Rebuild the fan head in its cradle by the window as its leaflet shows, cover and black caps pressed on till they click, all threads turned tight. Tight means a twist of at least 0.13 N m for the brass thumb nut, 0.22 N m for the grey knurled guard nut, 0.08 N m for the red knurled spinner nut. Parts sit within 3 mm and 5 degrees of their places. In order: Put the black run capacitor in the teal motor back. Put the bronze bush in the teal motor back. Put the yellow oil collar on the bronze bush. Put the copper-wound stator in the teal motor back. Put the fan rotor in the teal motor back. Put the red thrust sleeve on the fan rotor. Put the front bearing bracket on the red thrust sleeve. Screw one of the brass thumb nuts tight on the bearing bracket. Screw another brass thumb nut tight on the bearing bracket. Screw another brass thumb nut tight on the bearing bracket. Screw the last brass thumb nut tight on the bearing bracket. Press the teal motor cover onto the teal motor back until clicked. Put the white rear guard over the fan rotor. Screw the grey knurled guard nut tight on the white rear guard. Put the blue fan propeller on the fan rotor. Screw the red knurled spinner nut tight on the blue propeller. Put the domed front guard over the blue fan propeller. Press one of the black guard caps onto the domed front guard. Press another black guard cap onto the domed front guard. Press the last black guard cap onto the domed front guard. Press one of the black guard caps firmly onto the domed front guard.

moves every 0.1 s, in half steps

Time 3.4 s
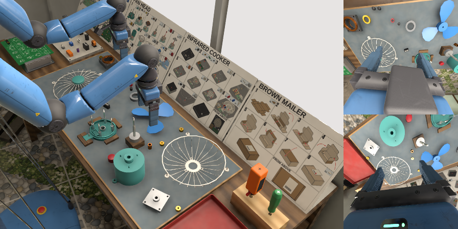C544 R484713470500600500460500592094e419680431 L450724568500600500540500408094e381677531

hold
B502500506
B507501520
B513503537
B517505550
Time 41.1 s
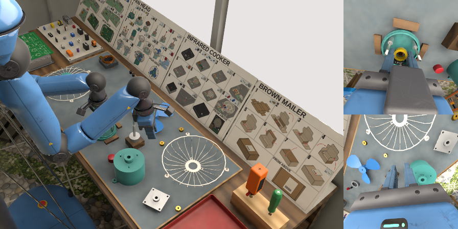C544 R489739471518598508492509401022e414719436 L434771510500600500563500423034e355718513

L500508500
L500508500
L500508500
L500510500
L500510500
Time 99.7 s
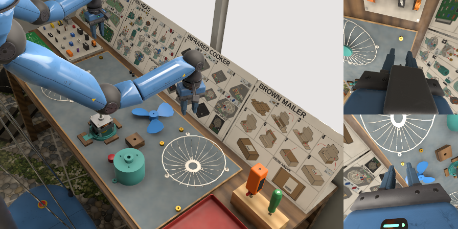C544 R521737498500600500405499470031e452688459 L414746639500600500578500563032e371679572

R499536498e500540500 L499536498e501538502
R500536500e500540500 L500534500500500500500e501538502
R500536500e500540500 L500536500e501538502
R500540500e498540501 L500540500e501538502
R500538500e500540500 L500538500e500538500
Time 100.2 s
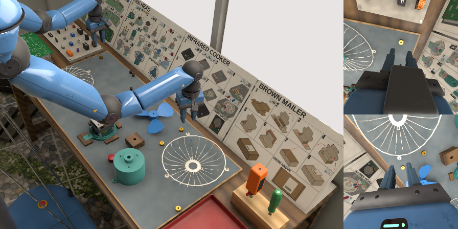C544 R521748498500600500405499470031e452699459 L414757639500600500578500563032e371690572

R500536500e500540500 L499536498e500540500
R500536500e500540500 L499536498e500540500
R500534500e500540500 L499536498e500540500
R500526500e500538500 L500526500e500538500
R500512500e500524500 L500512500e500524500
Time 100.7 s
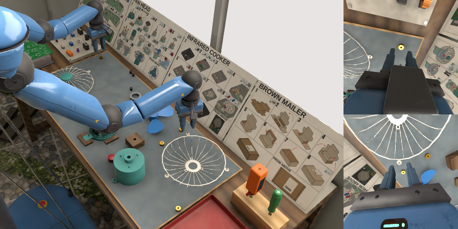C544 R521757498500600500405500470031e453710459 L414767638500600500578500563032e371701571

hold
hold
hold
hold
L500514500
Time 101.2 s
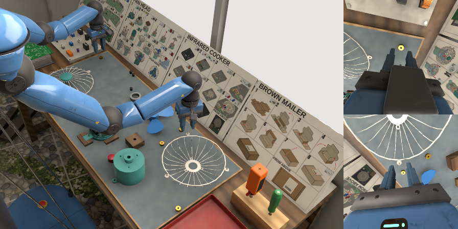C544 R521757498500600500405500470031e453711459 L414767638500600500578500563032e371702571

L500528500500502500500
L500536500
L500538500
L500532500
L500524500
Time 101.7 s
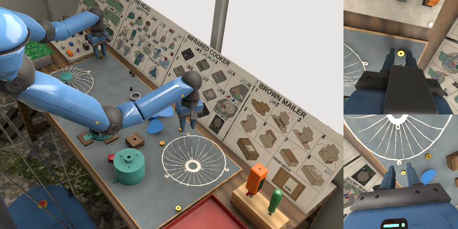C544 R521758498500600500405499470031e453711459 L414776638500600500578500562032e372700573

L500512500
hold
hold
L500500500500500500468
hold
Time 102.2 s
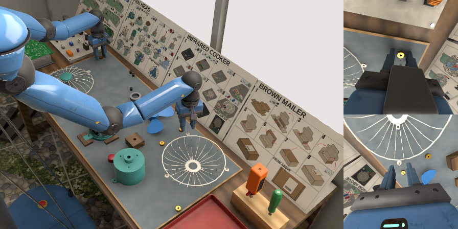C544 R521758498500600500405499470031e453711459 L414778639500600500578500562032e372699573

hold
hold
hold
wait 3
R499496498 L499496498
R499484498e497486500 L499484498e499486498
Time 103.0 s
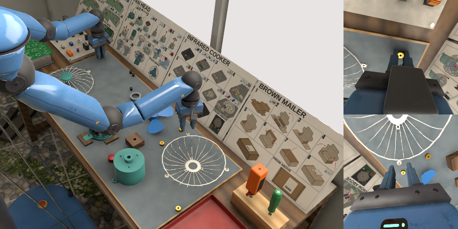C544 R521757498500600500405499470031e453711459 L414777638500600500578500562016e372699573

R500468500e497468500 L500466500e500466500
R500454500e500458500 L500452500e500458500
R499448498e500458500 L499448498e498462497
R500452500e500460500 L499452498e499462498
R500460500e500460500 L500460500e500460500
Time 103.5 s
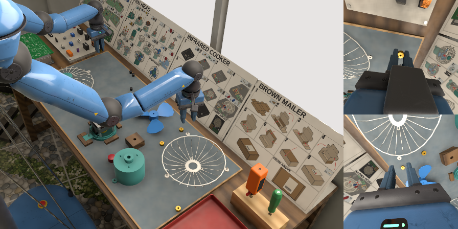C544 R521745498500600500405500470031e453700459 L414765638500600500578500562016e372689573

R500462500e498462501 L501462502e501460502
R500462500e498462501 L500462500e500460500
R500468500e497462500 L499468498e501458502
R500482500e497472500 L499480498e501464504
L500494500
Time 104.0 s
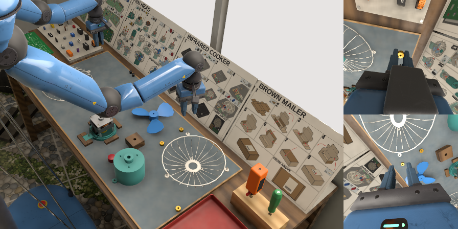C544 R521737498500600500405500470031e453690459 L414757638500600500578500562016e372678573

hold
hold
R500498500 L500498500
hold
L502498480500498500500
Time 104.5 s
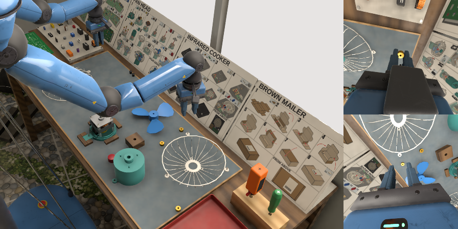C544 R521737498500600500405499470031e453690459 L414757639500600500578500562016e372678573

L508496453500494500500
L514494425500490500500
L518494407500488500500
L520494397500488500500
L519494395500488500500
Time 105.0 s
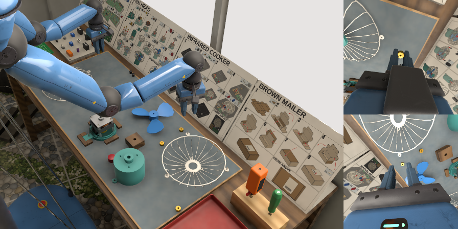C544 R521737498499600500405499470031e453690459 L418756618500600501573499569016e367694555

L519494395497488500500
L520494397497488500500
L522494396498488501500
L522494396498488501500
L520494397500486500500
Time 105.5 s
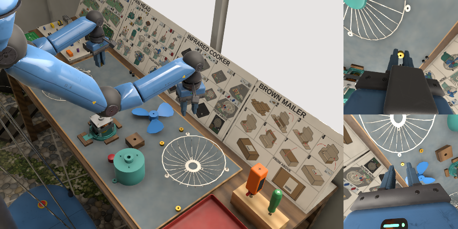C544 R521737498499600500405499470031e453690459 L423754589500600500564500577016e362704538

L520494397500486500500
L520494397497488500500
L520494397497488500500
L520494397500488500500
L520494397500488500500
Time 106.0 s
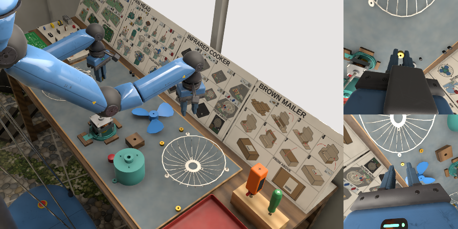C544 R521737498500600500405499470031e453690459 L428752561500600501554499584016e358708526

L520494397497488500500
L520494397497488500500
L520494397500488500500
L520494400500488500500
L518496411499488498500
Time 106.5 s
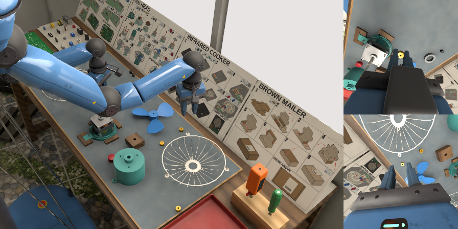C544 R521737498500600500405499470031e453690459 L433751532500600501544499590016e356709518

L515500426499492498500
L510508448498496501500
L506516472
L503516490
hold
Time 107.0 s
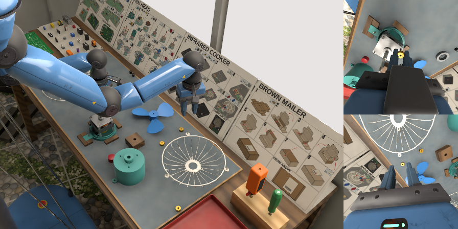C544 R521737498500600500405499470031e453690459 L436753520500600500540500592016e357708515

hold
hold
hold
L500502500
L500506500
L500508500
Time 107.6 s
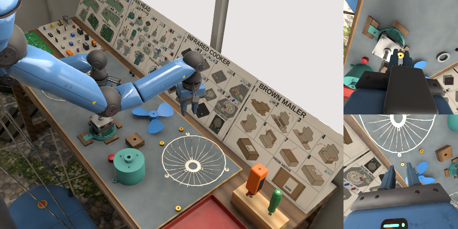C544 R521737498500600500405499470031e453690459 L436754520500600500540500592016e357709515

L500510500
L500510500
L499508498
L499508498
L500510500
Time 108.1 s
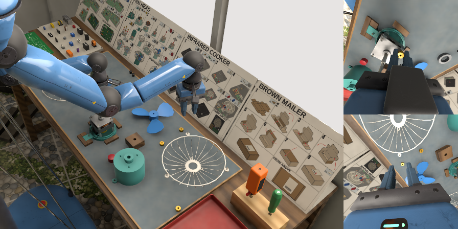C544 R521737498500600500405499470031e453690459 L436757520500600500540500592016e357709515

L500508500
L500506500
L500504500500500497500
hold
hold
